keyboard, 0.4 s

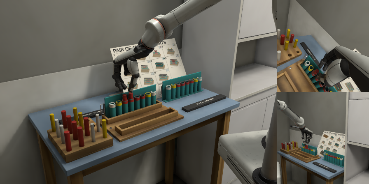R -56 408 1051, -3 100 3, -82 -4 57, 20, tips 21 46 176, 34 87 178, 8 87 178, -14 59 83, -31 58 76. Base. Camera 1357, -1 38 93, 100 1 0

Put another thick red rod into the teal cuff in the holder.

> a72 r2 s41 q2 l1 z3 thumb 1 -1 0 ring 0 -1 7 little 0 -1 5
